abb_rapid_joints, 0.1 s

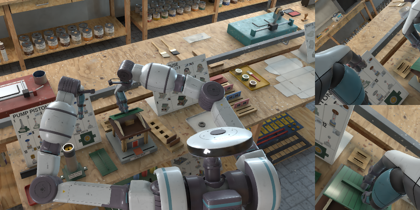R joints 139 -9 -90 59 99 -91 49, 714 314 209, -47 -16 -87, 82 29 -50, 3, tips 21 45 153, 34 68 155, 9 68 154. L joints 102 79 -33 104 80 -91 20, 661 541 304, 0 0 -100, -100 0 0, 119, tips 22 14 152, 30 -130 154, 6 -130 154. Torso joints 335. Camera -663 388 1449, 74 -14 -66, -16 -99 3
T_ROB_R: MoveAbsJ [139.0,-9.2,-89.7,58.7,99.0,-91.0,49.3], vmax, fine, tool0;
T_ROB_R: g_MoveTo 2.9;
T_ROB_R: Set_thumb [21.1,44.8,153.0];
T_ROB_R: Set_index [34.0,68.3,154.7];
T_ROB_R: Set_middle [8.6,67.9,154.4];
T_ROB_L: MoveAbsJ [101.8,78.6,-32.7,103.6,80.3,-91.3,19.6], vmax, fine, tool0;
T_ROB_L: g_MoveTo 119.0;
T_ROB_L: Set_thumb [21.5,13.7,151.9];
T_ROB_L: Set_index [29.9,-129.7,153.6];
T_ROB_L: Set_middle [5.8,-130.2,154.5];
Set_torso [335.1];

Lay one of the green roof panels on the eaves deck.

T_ROB_R: MoveAbsJ [138.8,-9.3,-89.7,58.4,99.1,-91.2,49.1], vmax, fine, tool0;
T_ROB_R: g_MoveTo 0.0;
T_ROB_R: Set_thumb [22.2,57.5,149.2];
T_ROB_R: Set_index [32.7,62.5,152.7];
T_ROB_R: Set_middle [8.1,62.0,151.5];
